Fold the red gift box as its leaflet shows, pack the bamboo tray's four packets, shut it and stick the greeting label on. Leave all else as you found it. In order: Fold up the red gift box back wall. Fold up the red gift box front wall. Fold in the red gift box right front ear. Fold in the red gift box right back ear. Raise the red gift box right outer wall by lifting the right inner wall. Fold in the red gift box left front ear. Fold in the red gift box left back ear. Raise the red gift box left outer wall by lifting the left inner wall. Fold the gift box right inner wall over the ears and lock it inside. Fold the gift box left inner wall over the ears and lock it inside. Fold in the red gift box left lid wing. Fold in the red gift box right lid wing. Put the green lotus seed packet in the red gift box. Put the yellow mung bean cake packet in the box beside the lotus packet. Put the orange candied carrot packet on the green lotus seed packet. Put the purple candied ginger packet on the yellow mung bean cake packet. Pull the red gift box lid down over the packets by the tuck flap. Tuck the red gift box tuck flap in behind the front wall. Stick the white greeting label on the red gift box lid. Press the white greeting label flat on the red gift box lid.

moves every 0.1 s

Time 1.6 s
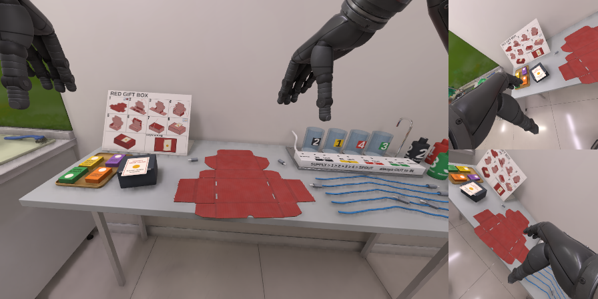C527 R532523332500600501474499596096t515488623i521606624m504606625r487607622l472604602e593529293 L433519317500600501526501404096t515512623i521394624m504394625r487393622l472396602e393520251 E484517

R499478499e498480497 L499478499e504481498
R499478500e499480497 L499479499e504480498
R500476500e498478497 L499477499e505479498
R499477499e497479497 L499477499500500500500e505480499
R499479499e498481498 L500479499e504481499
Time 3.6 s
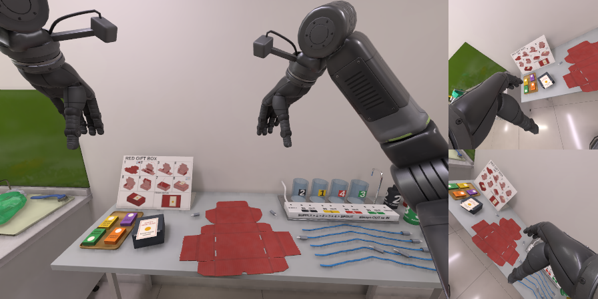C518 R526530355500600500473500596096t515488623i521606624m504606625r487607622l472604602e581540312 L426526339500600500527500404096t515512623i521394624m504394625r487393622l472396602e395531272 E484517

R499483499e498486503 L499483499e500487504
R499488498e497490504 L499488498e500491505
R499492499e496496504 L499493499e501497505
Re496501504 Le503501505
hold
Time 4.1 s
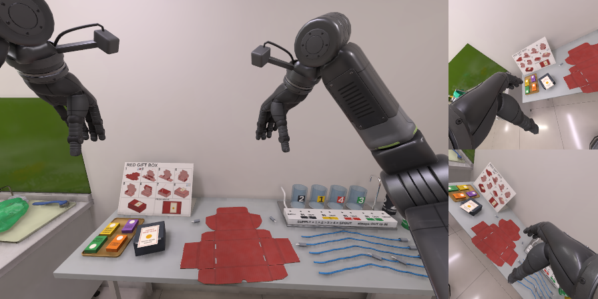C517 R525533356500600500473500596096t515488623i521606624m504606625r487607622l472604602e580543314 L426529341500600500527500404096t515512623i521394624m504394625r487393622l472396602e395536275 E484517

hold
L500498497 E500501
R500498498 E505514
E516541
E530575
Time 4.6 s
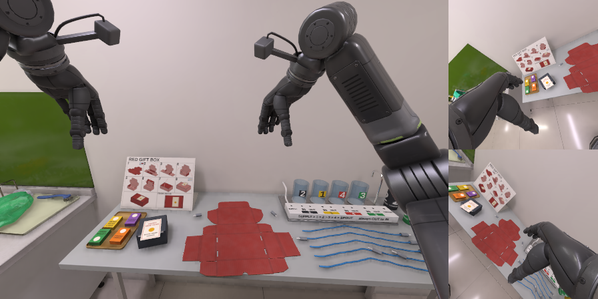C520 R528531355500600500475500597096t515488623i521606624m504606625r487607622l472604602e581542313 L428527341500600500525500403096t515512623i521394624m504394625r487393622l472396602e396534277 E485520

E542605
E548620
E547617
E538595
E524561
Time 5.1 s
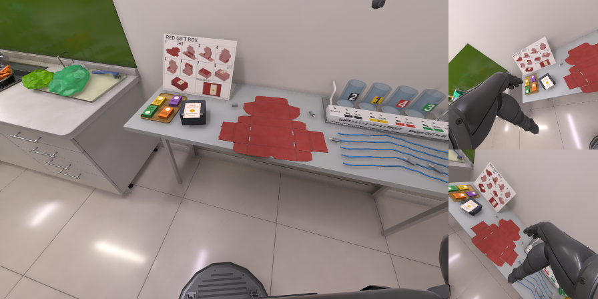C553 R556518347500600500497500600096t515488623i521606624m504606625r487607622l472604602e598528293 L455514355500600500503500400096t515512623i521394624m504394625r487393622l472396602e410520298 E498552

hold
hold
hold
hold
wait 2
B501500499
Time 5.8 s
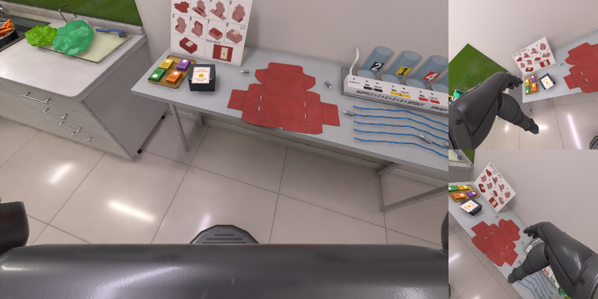C559 R560515345500600500501500600096t515488623i521606624m504606625r487607622l472604602e601526290 L460511357500600500499500400096t515512623i521394624m504394625r487393622l472396602e413518303 E500558

B505500493
B512501482
R500500501499500500500 B521501468
L500501503499500500500 B530501455
B539500443
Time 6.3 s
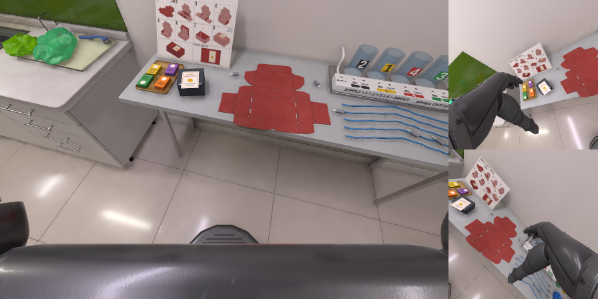C558 R560515346500600500501500600096t515488623i521606624m504606625r487607622l472604602e601526292 L460511357500600501499501400096t515512623i521394624m504394625r487393622l472396602e413518305 E500558

B545500435
B549500429
B551500425
B552499422
B551499423
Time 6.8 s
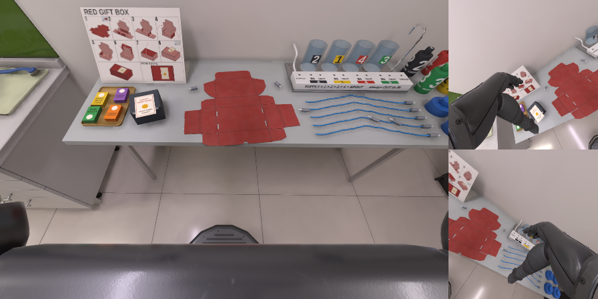C559 R561515346500600499501501600096t515488623i521606624m504606625r487607622l472604602e601526290 L460511357500600500499500400096t515512623i521394624m504394625r487393622l472396602e414518303 E500558

B549499428
B545500434
R500498497 B539500442
B532500451
B524500464
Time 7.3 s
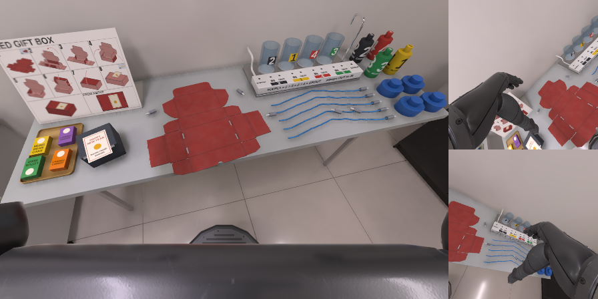C559 R560515345500600499501501600096t515488623i521606624m504606625r487607622l472604602e601526289 L460511357500600499499499400096t515512623i521394624m504394625r487393622l472396602e413518301 E500558

B516501477
B506501491
hold
hold
hold
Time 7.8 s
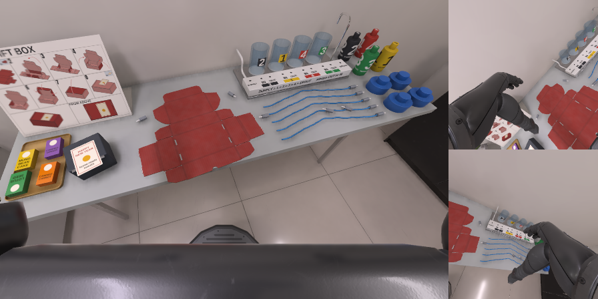C559 R560515344500600500501500600096t515488623i521606624m504606625r487607622l472604602e601526290 L460511356500600500499500400096t515512623i521394624m504394625r487393622l472396602e413518303 E500558

hold
hold
hold
hold
hold
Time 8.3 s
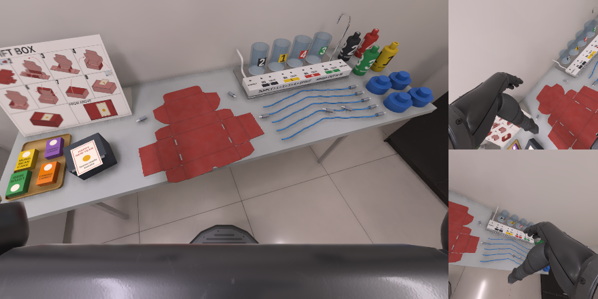C559 R560515345500600499501501600096t515488623i521606624m504606625r487607622l472604602e601526290 L460511357500600500499500400096t515512623i521394624m504394625r487393622l472396602e413518303 E500558

hold
hold
hold
Lt517491502i501493497m500497500
Lt548461497i502480490m500484497r499493498l499498499
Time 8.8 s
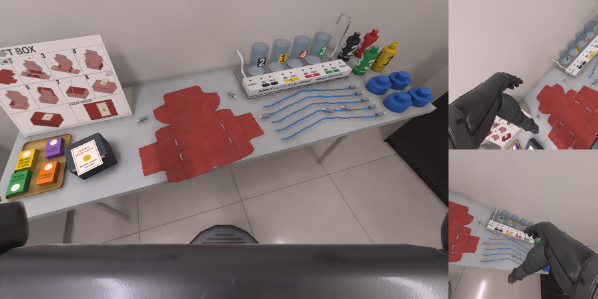C559 R560515345500600500501500600096t515488623i521606624m504606625r487607622l472604602e601526290 L460511357500600500499500400096t518511624i521393624m504393625r487393622l472396602e413518303 E500558

Lt560431479i504471482m500471491r498479491l496494496
Lt540411459i505468475m500462481r496474486l492488490
Lt501419455i504480482m500469480r496472481l490486487
Lt482448468i502490489m500484488l492487487
Lt481475485i501495494m501492493r499490491l495491490
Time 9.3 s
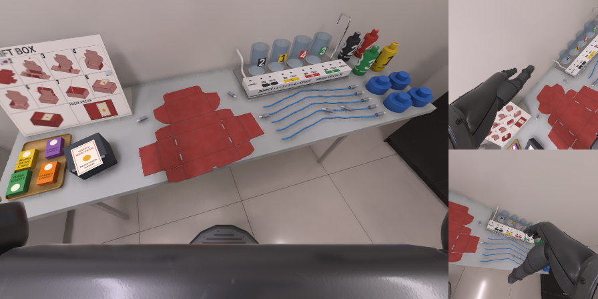C559 R560515345500600500501500600096t515488623i521606624m504606625r487607622l472604602e601526290 L460511357500600500499500400036t568406580i526361602m504350605r483360603l463383593e413518303 E500558

Lt490491494r499495495
Lt493495498
Rt518509502i501507497m500503500r500501500 Ll499497496
Rt548539497i502520490m500516497r499508497l499502499 Lt497499501m500500499r500499498
Rt560569479i504529482m500529491r498521491l496506496
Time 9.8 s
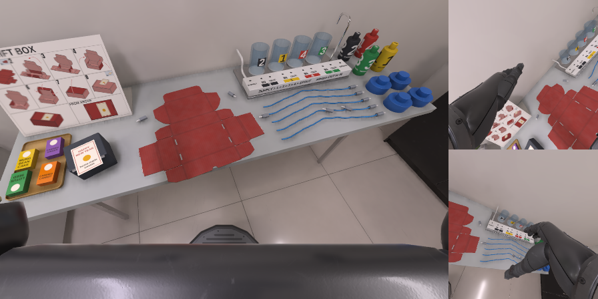C559 R560515345500600500501500600096t534497625i522611622m504611625r487609621l472605602e601526290 L460511357500600500499500400028t556396574i526360601m505346602r482355598l461380589e413518303 E500558

Rt539589459i505532475m500538481r496526486l492512490 Lt501501500m499500500
Rt501581455i504520482m501531480r496527481l490514487 Lt499500500r500499498
Rt482552468i502510489m501516488r497517486l492513486
Rt481525484i501505494m500508493r499511490 Lm500501500
Rt490509494m500503497r499505495
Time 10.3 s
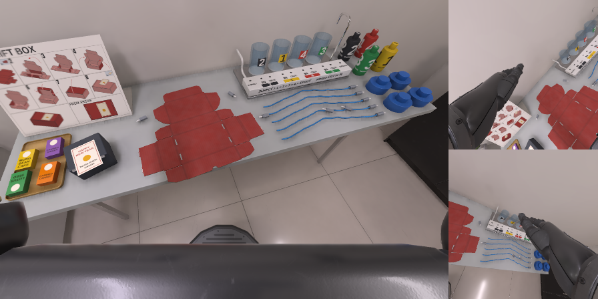C559 R560515345500600500501500600031t562600576i526640602m505652604r483642600l462619590e601526290 L460511357500600500499500400028t555396575i526360601m504347602r483358601l461380589e413518303 E500558

Rt494505498 Lr500497497
Rm500502498 L499501499
Rm500502498 L500504501r500497496
Rt498500501m500503497 L500510503500500501500r500498497
Rm500502497 L501516506r500499499
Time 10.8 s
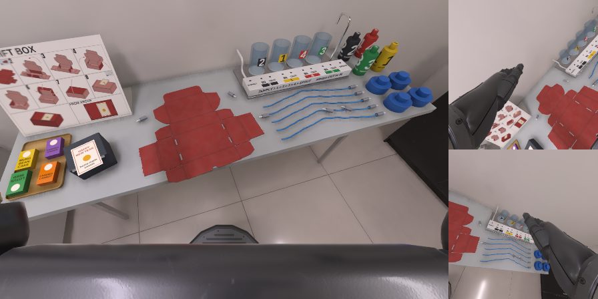C559 R560515345500600500501500600028t556604574i526640601m504654602r482645598l461620589e601526290 L461513358500600500499500400028t555396575i526360601m504347602r483355597l461380589e413519303 E500558

L501522508499501501500r500501500e500519508
L502528510499501502500r500501501e502523510
Rm500501498 L503534511499501502500e502528511
L504539512500501502500e500532510
L504544511500502502500e501536511
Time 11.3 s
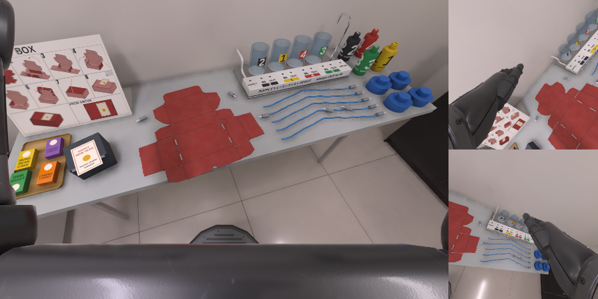C559 R560515345500600500501500600027t555604575i526640601m504651605r482645598l461620589e601526290 L462527363497600499498499400028t555396575i526360601m504347602r483355597l461380588e413530308 E500558

L504549511500502502500e501541510
L504553509499502502500e500545507
Re499502501 L504558507e499548505
L504561504500502501500e499552502
L505561501e498554498
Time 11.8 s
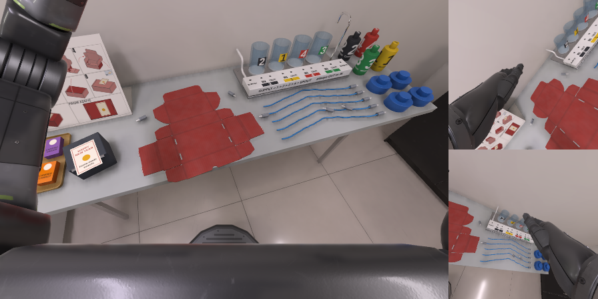C559 R560515345500600500501500600027t555604575i526640601m504651605r482645598l461620589e601526290 L464554368494600498495498400028t555396575i526359601m504347602r483355597l461379588e413552311 E500558

L505564497500502500500e500556495
L504565493e499558490
L503563489501501500500e499559485
L503562485501501499500e500559481
L502560481501501499500e500558476
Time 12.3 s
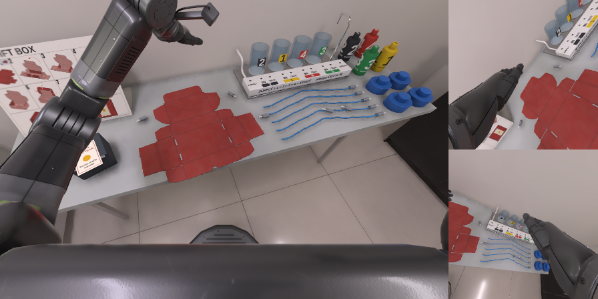C559 R560515345500600500501500600027t555604575i526640601m504651605r482645598l461620589e601526290 L467586365494600499493499400028t555396575i527359601m504347602r483355597l461379588e412581305 E500558

L500557478501500498500e500556471
L499554475502499498500e500553467
L498552471501498498500e499551463
L496547469501498498500e500546460
L495543467501498498500e500542457
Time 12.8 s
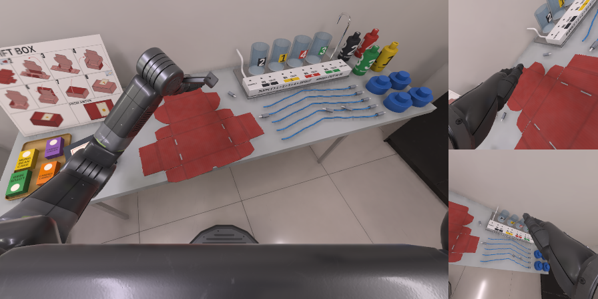C559 R560515345500600500501500600027t555604575i526640601m504651605r482645598l461620589e601526291 L466612353497600501494501400028t555396575i527359601m504347602r483355597l461379588e412606289 E500558

L494538467502497498500e499538455
L492533466502496499500e499533455
L491530466501496499500e500529454
L490525467501496499500e500524455
L490521468501496499500e500520457
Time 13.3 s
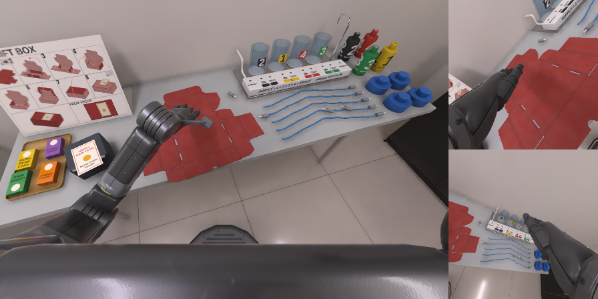C559 R560515345500600500501500600027t555604575i526640601m504651605r482645598l461620589e601526291 L463629337500600504500504400028t555396575i527359600m504347602r483355597l461379588e411622267 E500558

L489517469501496500500e499516459
L490514471501496500500e499513462
L490511474501496500500l500498497e500510465
L491509477501496500500e500507469
L491507479e500505473
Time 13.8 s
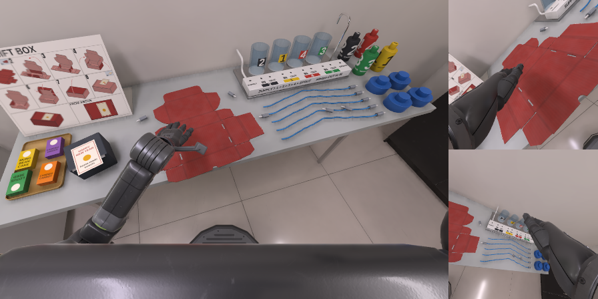C559 R560515346500600500501500600027t555604575i526640601m504651605r482645598l461620589e601526291 L458636324500600506507506400028t555396575i527359600m504347602r483355597l461379588e411628248 E500558

L492505483500497501500e500503478
L493504486l499498497e500502482
L496502490500498500500e500501487
L497501494e500501492
L498500497
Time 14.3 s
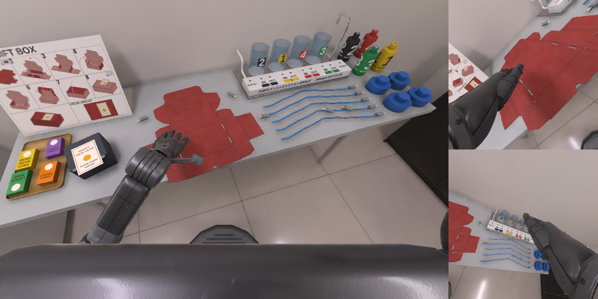C559 R560515346500600500501500600027t555604575i526640601m504651605r482645598l461620589e601526291 L455638318500600507510507401028t555396575i527359600m504347602r483355597l461379588e410629240 E500558

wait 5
L499499500
hold
hold
hold
R490520498501497500500e511506493
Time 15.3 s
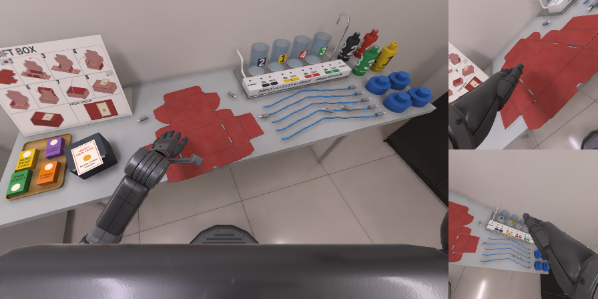C559 R560515346500600500501500600027t555604575i526640601m504651605r482645598l461620589e601526291 L455638318500600507510507401028t555396575i527359600m504347602r483355597l461379588e410629240 E500558

R481542497501493500500e522513485
R477557496500491500500e525515482 L500499499
R476557496500491501500e520521488
R476557496501491501500e514525494
R475557497501491501500e511528497
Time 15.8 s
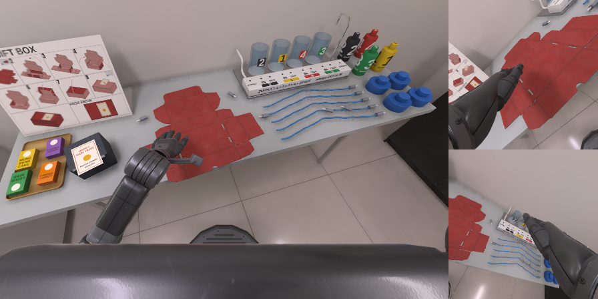C559 R549542344500600501486499599027t555604575i527640601m504651605r482645598l461620589e610534286 L455637318500600507510507401028t555396575i527359600m504347602r483355597l460379588e410629240 E500558

R476556497501491501500e507527499
R475556497501491501500e506532501
R476556496501491501500
R476556496501491501500
R476556497501491500500
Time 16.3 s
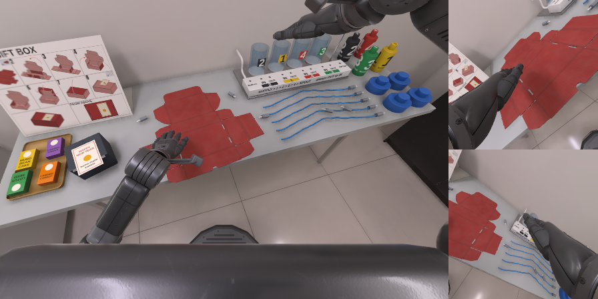C559 R538570343498600503471497596027t555604575i527640601m504651605r482645598l461620589e612549286 L455638318500600506510506401028t555396575i527359600m504347602r483355597l460379588e410629240 E500558

R476556497501491500500
R476555497501491500500
R476556496501491501500e496525502
R476556497501491501500e494525503
R476557496501491501500e493526503 Li500498497
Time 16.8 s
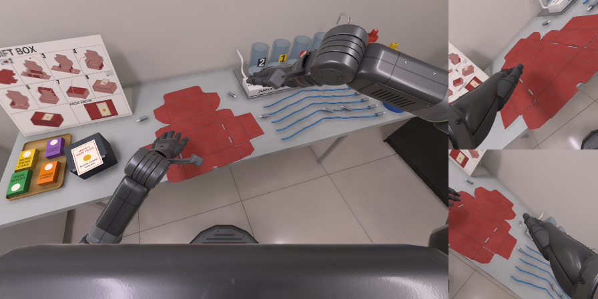C559 R526598342498600504457496590027t555604575i527640601m504651605r482645598l461620589e611561287 L455638318500600507510507401028t555396575i527359600m504347602r483355597l460379587e410629240 E500558

R476556497501491500500
R476556497501491500500
R476556497501491501500
R477556496502491501500
R477556496502491501500
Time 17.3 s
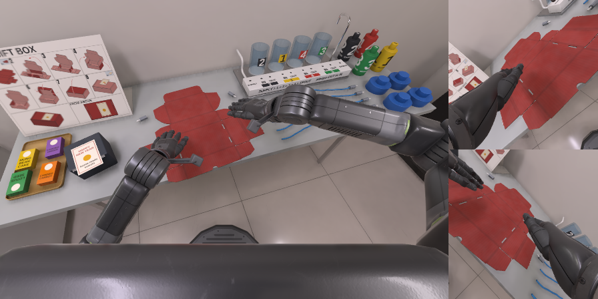C559 R515626340496600505443494582027t555604575i527640601m504651605r482645598l461620589e605576289 L455637318500600507510507401028t555396575i526359601m504347602r483355597l460379587e411629240 E500558

R478552496501492500500e485526502
R486534498501495500500e489515502
R494514499
hold
hold
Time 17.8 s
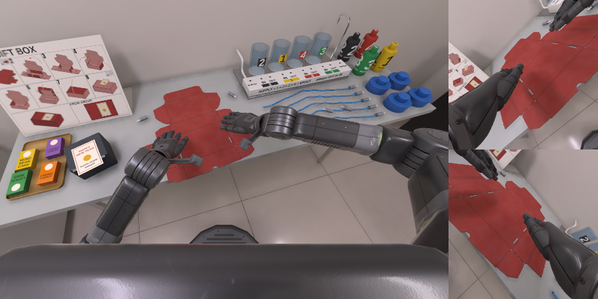C559 R510638340496600506439493579027t555604575i527640601m504651605r482645598l461620589e600583289 L455638318500600507510507401028t555396575i526359601m504347602r483355597l460378587e411629240 E500558

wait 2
R500498500
Ll500500499
R500498500 Ll500499498
Ll500499499
Ll500499499
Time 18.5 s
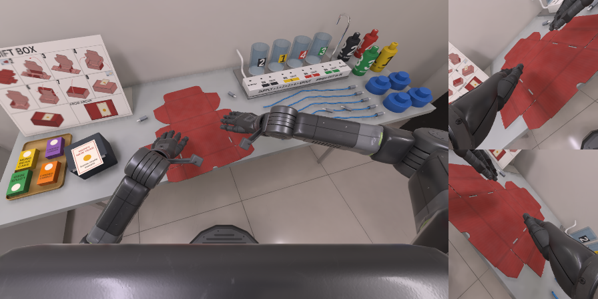C559 R510637340496600506439493579027t555604575i527640601m504651605r482645598l461620589e600583290 L455638318500600507510507401028t555396575i526359601m504347602r483355597l461379588e411629240 E500558

hold
R500499500 Ll500498498
R500508500 L500508500l500499499
R500524500 L500524499
R500538499 L500537499l500500499
